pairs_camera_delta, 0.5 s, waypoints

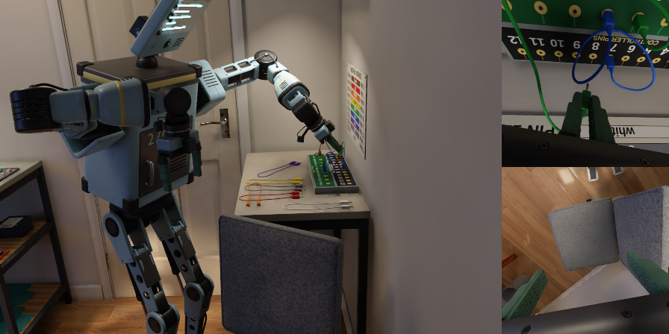R -177 31 1167, 6 95 32, 53 -30 79, 110. L 342 -72 1734, 68 68 27, 12 -46 88, 11. Base. Camera 637, -6 -95 -32

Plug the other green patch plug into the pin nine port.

R: position x=+0 y=+0 z=+0 | L: position x=+18 y=+60 z=+2 rotation rx=-9.0 ry=-2.8 rz=-2.9 grip=-11 | base forward=+0 left=+0 turn_left=+0.0
